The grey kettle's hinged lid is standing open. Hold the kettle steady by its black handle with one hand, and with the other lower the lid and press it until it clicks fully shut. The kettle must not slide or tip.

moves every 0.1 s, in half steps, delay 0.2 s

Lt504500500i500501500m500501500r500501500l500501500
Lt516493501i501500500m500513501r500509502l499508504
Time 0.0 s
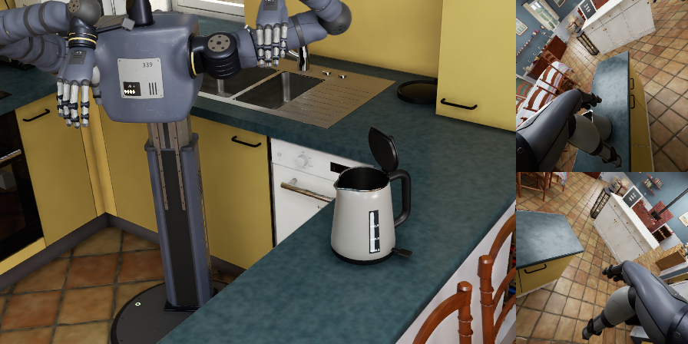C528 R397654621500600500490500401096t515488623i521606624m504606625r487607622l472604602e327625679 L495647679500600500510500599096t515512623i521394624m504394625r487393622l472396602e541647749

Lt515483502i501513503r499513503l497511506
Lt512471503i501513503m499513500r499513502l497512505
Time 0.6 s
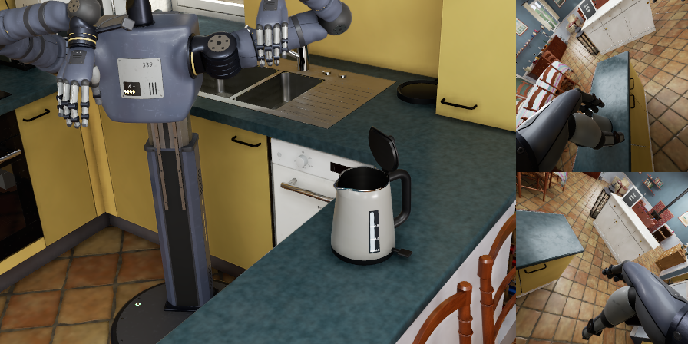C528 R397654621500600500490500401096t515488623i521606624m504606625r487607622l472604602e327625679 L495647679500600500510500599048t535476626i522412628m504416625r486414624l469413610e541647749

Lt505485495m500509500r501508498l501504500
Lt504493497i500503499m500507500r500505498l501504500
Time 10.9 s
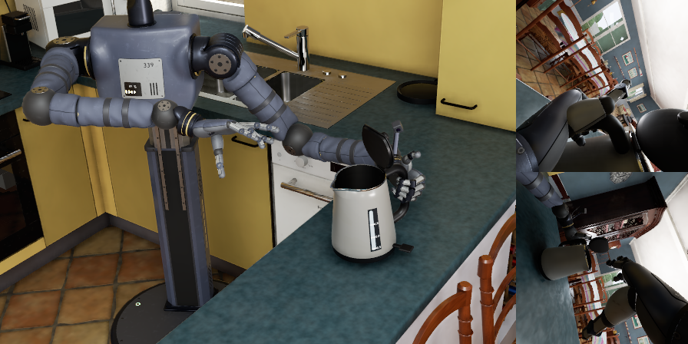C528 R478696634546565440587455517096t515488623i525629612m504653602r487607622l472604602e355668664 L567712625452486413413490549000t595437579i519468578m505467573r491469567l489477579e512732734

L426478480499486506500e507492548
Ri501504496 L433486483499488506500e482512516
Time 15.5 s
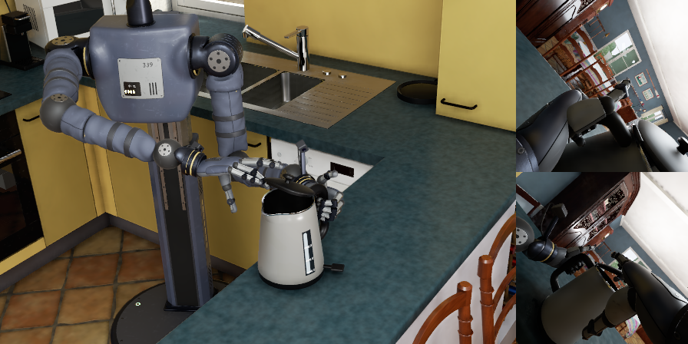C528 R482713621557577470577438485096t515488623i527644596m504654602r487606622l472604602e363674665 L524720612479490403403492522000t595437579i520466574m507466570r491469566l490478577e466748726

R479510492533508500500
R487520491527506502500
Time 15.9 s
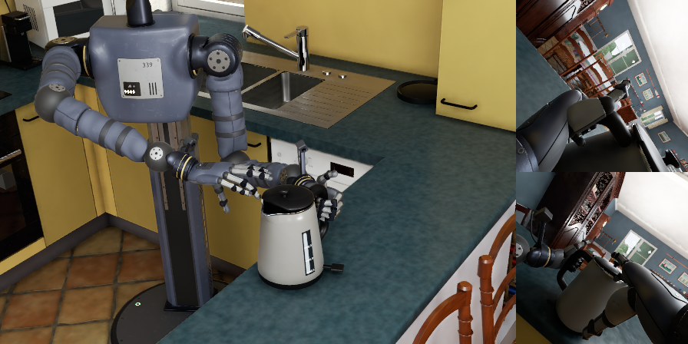C528 R477716621556582486575443466096t515488623i527644596m504654602r487607622l472604602e364665665 L524720612479490403403492522000t595437579i520466574m507466570r491469566l490478577e466748726

R500530500e500532500 L499498498e504500502
R497532499e500536500 L499500498e506498501
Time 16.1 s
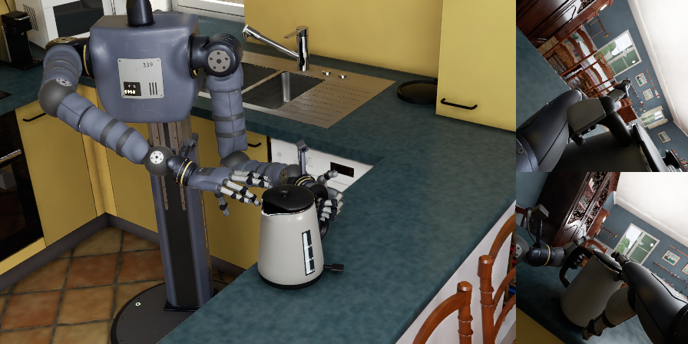C528 R478719621556582490574445462096t515488623i527644596m504654602r487607622l472604602e366665666 L524720612479490403403492522000t595437579i520466574m507466570r491469566l490478577e466748726

R499532498e499534503 L498500497
R499536498m498495506e502530503 L498500497501500502500
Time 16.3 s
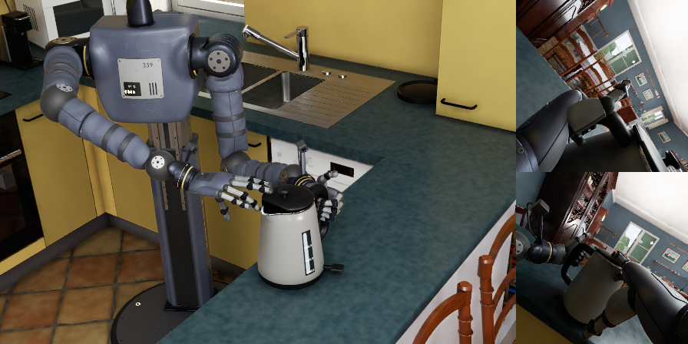C528 R478722621556582490574444462096t515488623i527644596m505656598r487607622l472604602e365669666 L524720612479490403403493522000t595437579i520466574m507466570r491469566l490478577e467748727

R499536498i499497504m497493509e505522504 L500502496
R499528498i499494507m496491511e511506503
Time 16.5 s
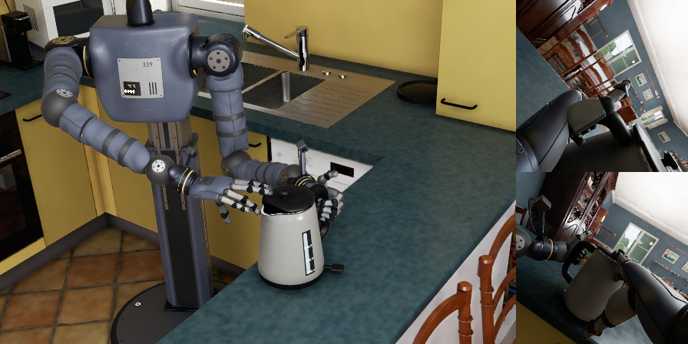C528 R478725620557581489573443463096t515488623i528647592m506659594r487607622l472604602e365673666 L524720612478490403403493522000t595437579i520466574m507466570r491469566l490478577e467748727

R497522499502500506500i498493509m495491512e508498502
Ri498492511m494491512e507496500
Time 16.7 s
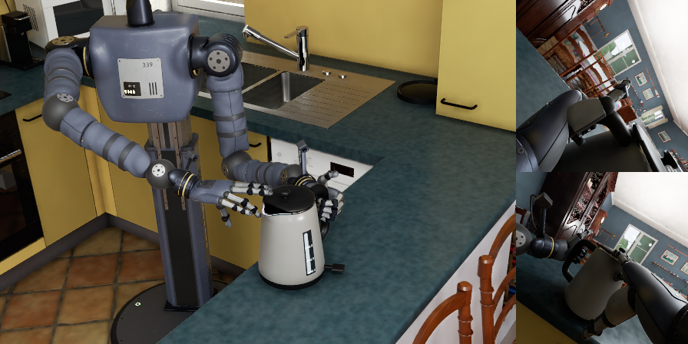C528 R478726620558580489573442463096t515487623i527649589m505661591r487607622l472604602e366674666 L524720612478490403403493522000t595437579i520466574m507466570r491469566l490478577e468748727

Rm494491512
Ri500492511m495491512
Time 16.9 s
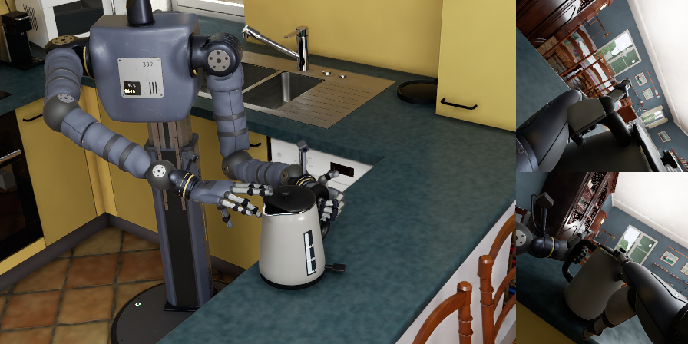C528 R478726620558580488573442464096t515488623i526649589m504662591r487607622l472604602e366675666 L524720612478490403403493522000t595437579i520466574m507466570r491469566l490478577e468748727

R494512499i501492511
R494488502i503492511m497491512 L496500498
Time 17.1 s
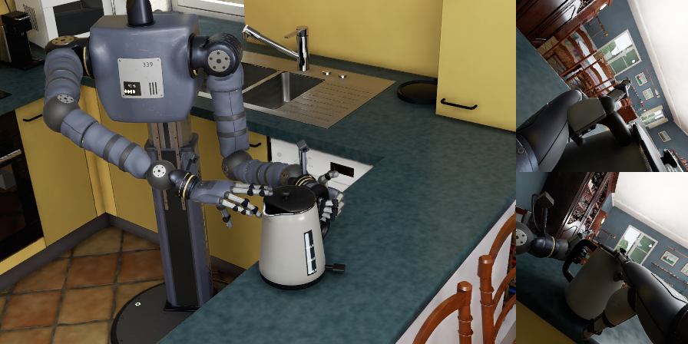C528 R478726620558580488573442464096t515488623i526649590m503661591r487607622l472604602e365675666 L524720612478491403403493522000t595437579i520466574m507466570r491469566l490478577e468748727

R494466502i504492510m498491512 L496498500
R492452503i505495506m499490511
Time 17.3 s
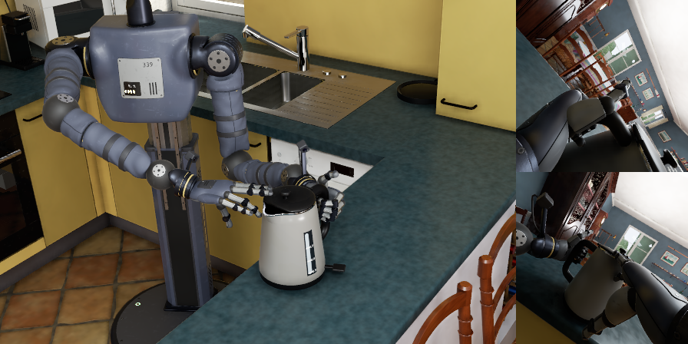C528 R478724620558581488573443464096t515488623i526646593m503659595r487607622l472604602e365673666 L524720612478491403403493522000t595437579i520466574m507466570r491469566l490478577e468748726

R489442505i502499500m502490510 L497496502
R479424508i498501498m503498502
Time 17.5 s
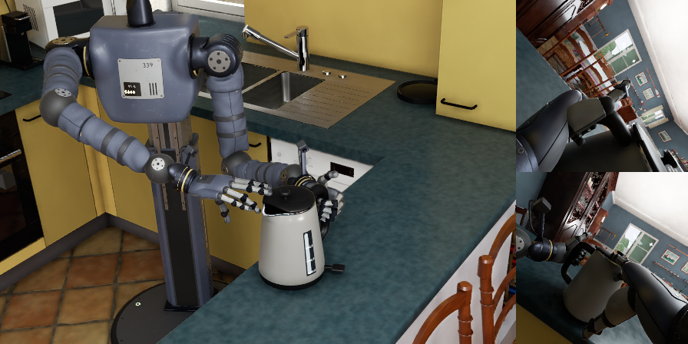C528 R477720620556582489574444463096t515488623i530641600m502652604r487607622l472604602e364667665 L524720612478491403403492522000t595437579i520466574m507466570r491469566l490478577e467748727

R472412508i497502498m502504496 L497494502
R468410506i497502498 L497486502496500505500
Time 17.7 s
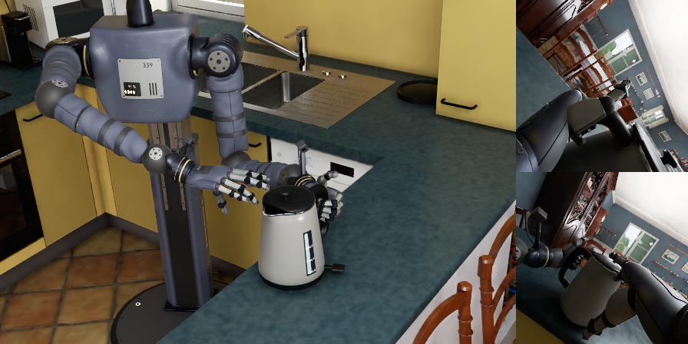C528 R475712621556582489574445463096t515488623i530641599m504647608r487607622l472604602e362660665 L524720612478491403403492522000t595437579i520466574m507466570r491469566l490478577e467748727

R468416506m500504496 L498472501493500507500
R474428507e481430514 L503458501491500508500
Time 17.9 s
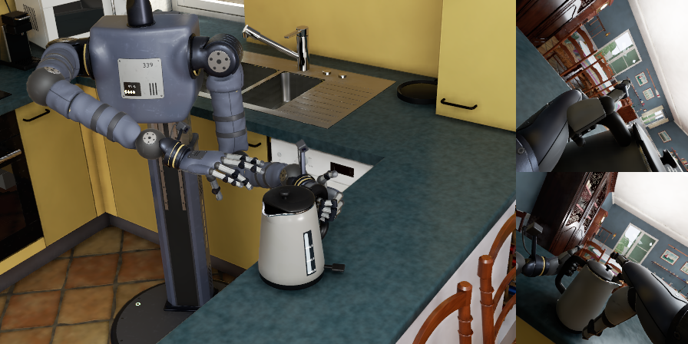C528 R472702621556582489574445463096t515488623i528643597m504652604r487607622l472604602e358651666 L524719612478489403403491522000t595437579i520466574m506466571r491469566l490478577e466748727

R481446507e487448513 L515448505494502509500
R490472506e495472508 L547448518495510508500
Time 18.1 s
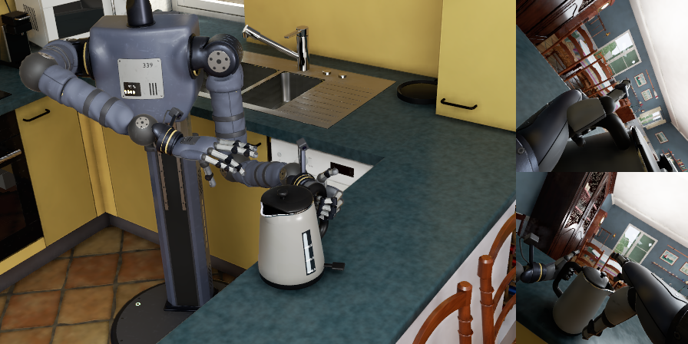C528 R469694622556582489574445462096t515488623i527643597m504654602r487607622l472604602e356643667 L524716612479487403403490523000t595437579i519467576m506467573r491469567l490478578e466748725

Re499492503 L577460529496516505500
L593476536499520506500
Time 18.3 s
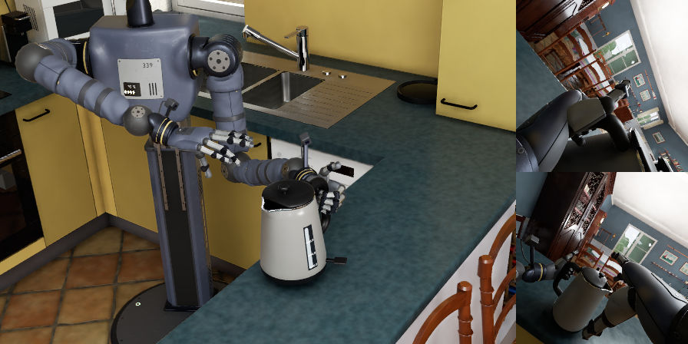C528 R468691622556582489574445463096t515488623i527643597m504654602r487607622l472604602e355640668 L528711613476485404404489526000t595437579i519467576m506467573r491469567l490478578e473747725

L589484532499520506500
L564488523499514506500
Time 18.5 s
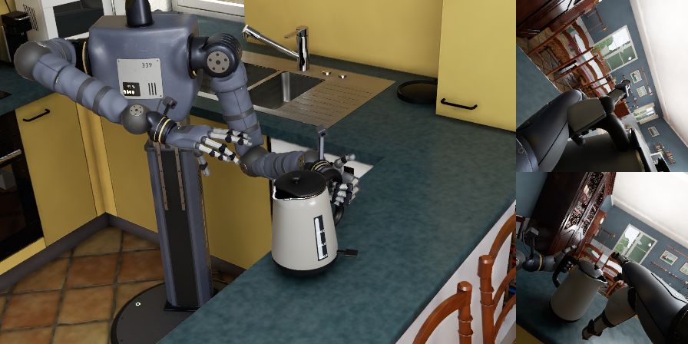C528 R468691622556582489574445463096t515488623i527643597m504654602r487607622l472604602e355640668 L538709616469485406406489533000t595437579i519467576m506467573r491469567l490478578e490744733

L541490517499510506500e600432553
R491498501 L529488512496510505500e584434544
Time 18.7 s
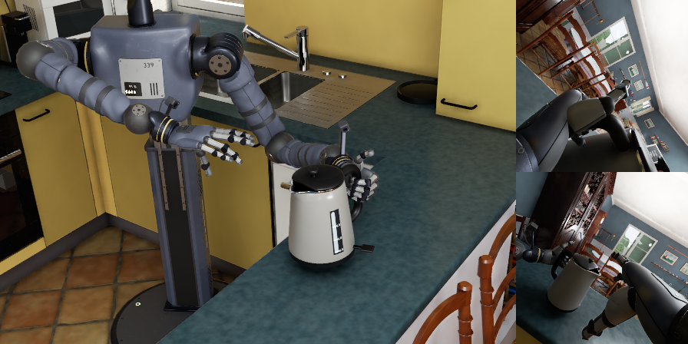C528 R469691622556582489575445463096t515488623i527643597m504654602r487607622l472604602e355640668 L546709619463486408408489538000t595437579i519467577m506467573r491469567l489478578e505737740

L532490513499508506500e552454522
L544492517498506508500e506496491
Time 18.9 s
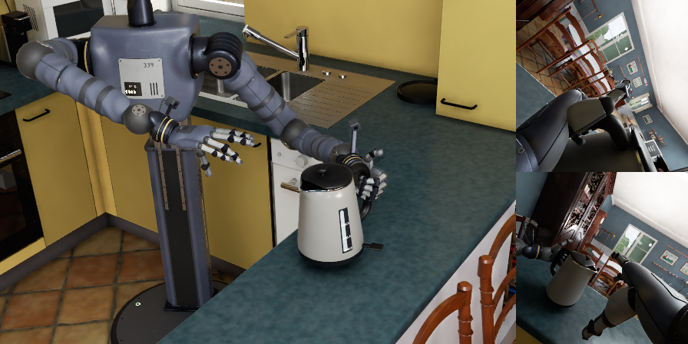C528 R468691622556582489574445463096t515488623i527643597m504654602r487607622l472604602e355640668 L549709619460486410410490542000t595437579i519467577m506467573r491469567l489478578e515728746

L566498522499512510500e485518462
R497498502 L580506525498518508500e496510448
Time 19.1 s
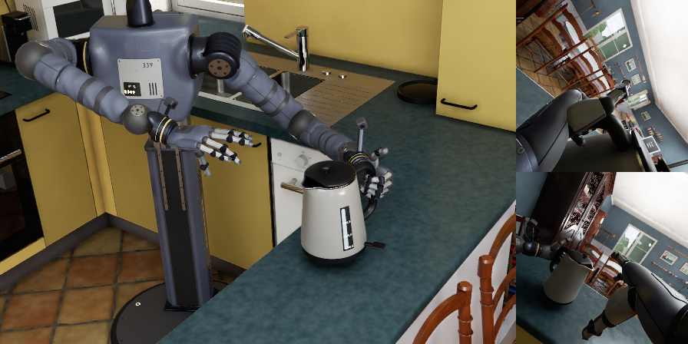C528 R468691622556582489574445463096t515488623i527643597m504654602r487607622l472604602e355640668 L553708621458486411411489544000t595437579i519466577m506467573r491469567l489478578e516728745

L573516525499518506500e510496451
L556524521499514506500e513490461
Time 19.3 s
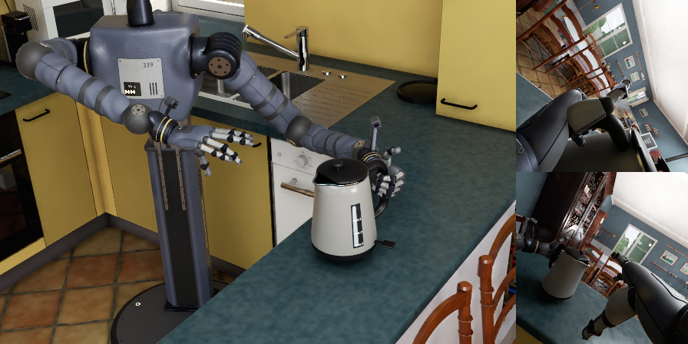C528 R468691622556582489575445463096t515488623i527643597m504654602r487607622l472604602e355640668 L562710623452485414414488550000t595437579i519466577m506467573r491469567l489478578e514730739

L527524513500508504500e509492477
L504518507503504501500e504496491
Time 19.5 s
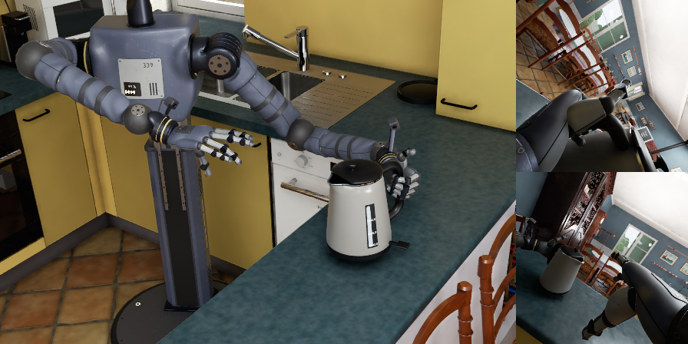C528 R469691622556582489575445463096t515488623i527643597m504654602r487607622l472604602e355640668 L569714625447485416417489554000t595437579i519466577m506467573r491469567l489478578e515729734

L495514503503500498500e499500498
L494512502503500498500e501500502
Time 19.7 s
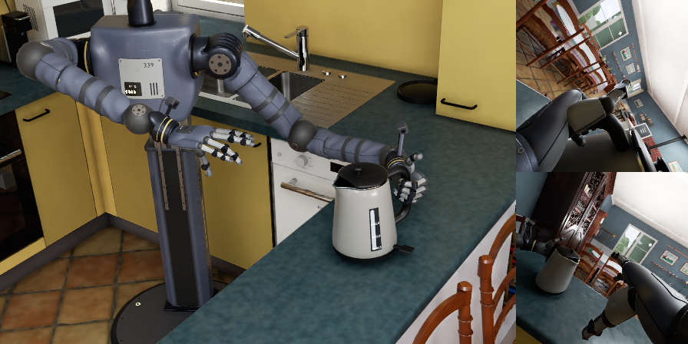C528 R469691622556582489575445463096t515488623i527643597m504654602r487607622l472604602e355640668 L570717626446486417418490556000t595437579i519466577m506467573r491469567l489478578e516729733

L496512500504500500500
L498508501504500500500
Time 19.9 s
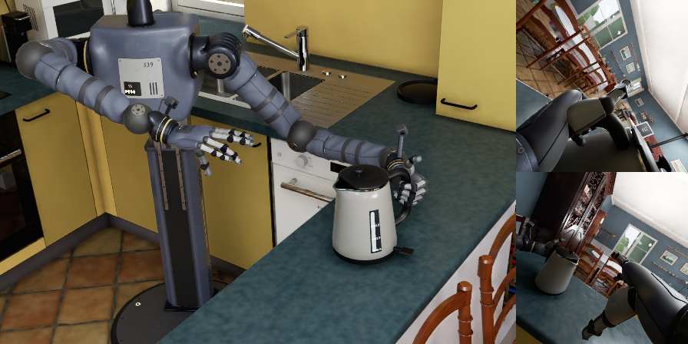C528 R468691622556582489575445463096t515488623i527643597m504654602r487607622l472604602e355640668 L570718626445488417417491556000t595437579i520466575m506466572r491469566l490478578e515729732

L498504501
hold
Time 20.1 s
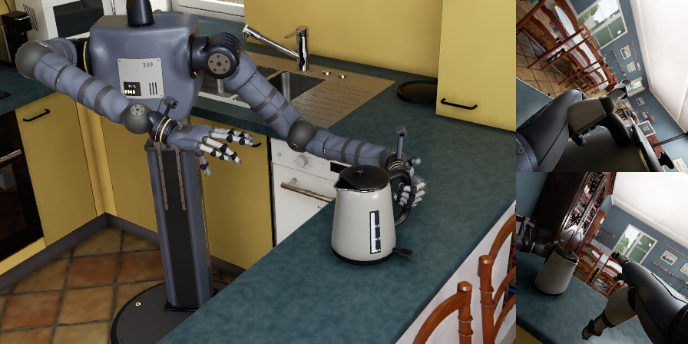C528 R468691622556582489575445463096t515488623i527643597m504654602r487607622l472604602e355640668 L570719626445489417417491556000t595437579i520466575m506466571r491468566l490478578e516729732

Li500499498
hold
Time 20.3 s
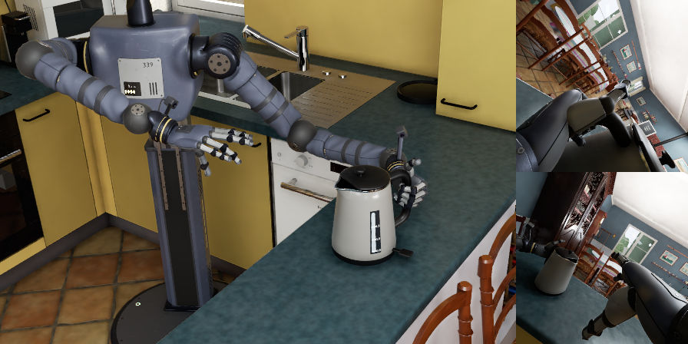C528 R468691622556582489575445463096t515488623i527643597m504654602r487607622l472604602e355640668 L570719626445489417417491556000t595437579i520466574m507466571r491468566l490478577e516729732

Li500501504m500500506r500500506l497498507
Li501500505m500498508r500499508l496496508
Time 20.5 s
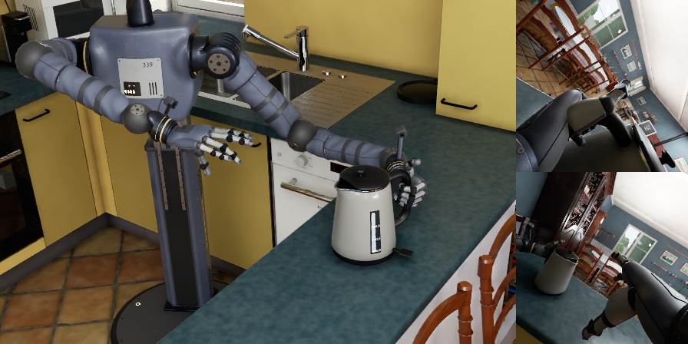C528 R468691622556582489574445463096t515488623i527643597m504654602r487607622l472604602e355640668 L569720626445490417417491556000t595437579i520465574m507466571r491468566l490478577e516729732

Li501497508m500498508r499499508l494497508
Li501497508m499497508r498498508l494496508
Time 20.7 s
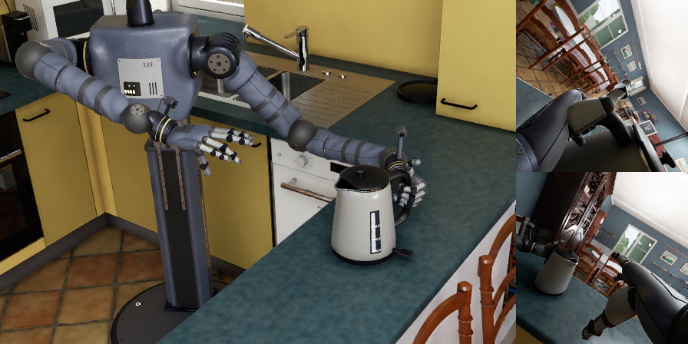C528 R468691622556582489575445463096t515488623i527643597m504654602r487607622l472604602e355640668 L570719626445490417417491556000t595437579i520466577m507466576r491468571l487476583e516729733

R498500501 Li501496508m499497508r498497508l494496507
L497504499500500496500i500496508m499496508r499497508l494495507
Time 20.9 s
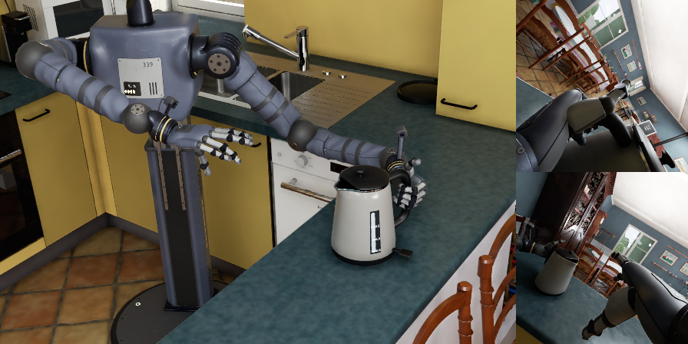C528 R468691622556582489575445463096t515488623i527643597m504654602r487607622l472604602e355640668 L570719626445490417417491556000t595437579i521464582m506464580r490467576l483474588e516729733

Li500495507m500496508r500496508l494494507
Li500495507m500495508r500496508l495493507
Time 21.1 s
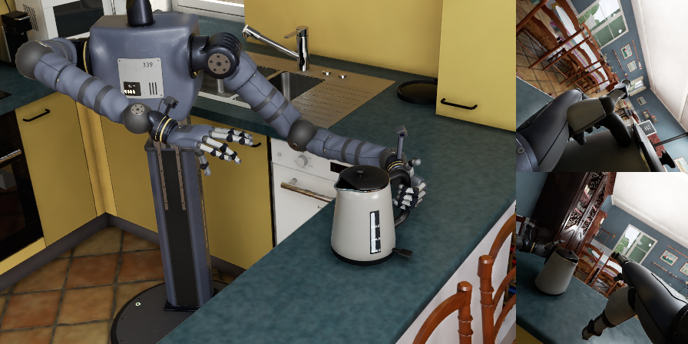C528 R468691622556582489575445463096t515488623i527643597m504654602r487607622l472604602e355640668 L569720626445490417417492556000t595437579i521461588m506462586r489465581l479471593e516729732

Li500494507m500495508r500495508l496492506
Li500494507m499494508r500494508l496492506
